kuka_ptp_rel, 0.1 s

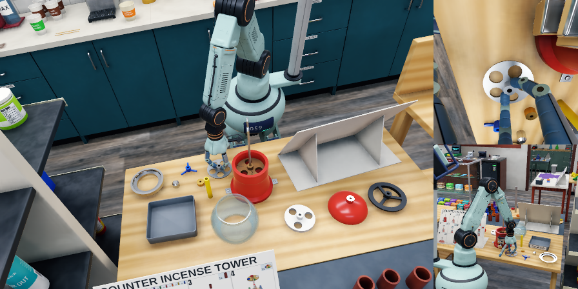R joints 37 18 131 23 19 -28, 270 -225 23, 5 -3 -100, 87 -50 6, 85, tips 0 -114 125, 17 8 148, -16 8 148. Torso joints 143. Base. Camera 1082 -255 939, -71 3 -70, 16 98 -12

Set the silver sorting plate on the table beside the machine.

GRIP(88.7)
SET_thumb({thumb_x 0.0, thumb_y -4.3, thumb_z -4.6})
